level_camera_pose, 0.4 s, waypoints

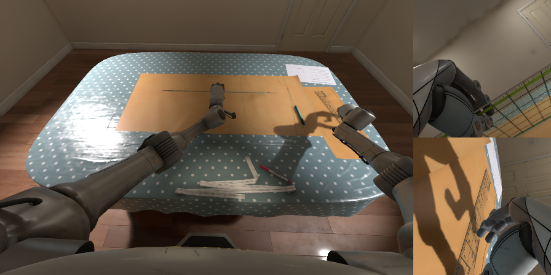R 726 645 586, 64 76 10, -2 -11 99, 59, tips 12 13 134, 25 88 136, 6 89 135, -11 43 71. L 70 581 741, 6 59 81, -1 81 -59, 0, tips 17 -43 132, 26 -56 134, 6 -56 134, -11 -47 60. Camera 663, 0 80 59, 100 0 0
R682661397564576510498489599059t500500500i500500500m500500500r500500500 L517645435506559581499581441000t500500500i500500500m500500500r500500500

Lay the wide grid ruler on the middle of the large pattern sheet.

R682662397563577510498488599059i500501500 L518651432506560580499580440000t492473487i496512494m499512494
